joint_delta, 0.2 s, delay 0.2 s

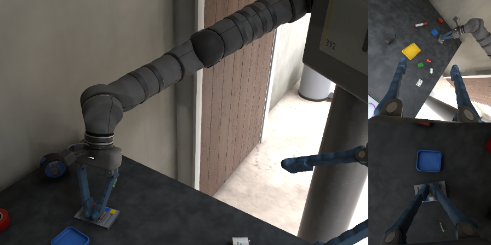R joints 69 -3 -61 31 -140 78 -44, 745 13 25, 24 27 -93, 76 -65 0, 4. L joints 7 52 24 127 -130 108 -19, 465 346 265, 55 -49 -67, -35 -87 35, 124. Camera 742 630 647, -28 -79 -54, -94 34 0

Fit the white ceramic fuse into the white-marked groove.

R512526489558496537520515
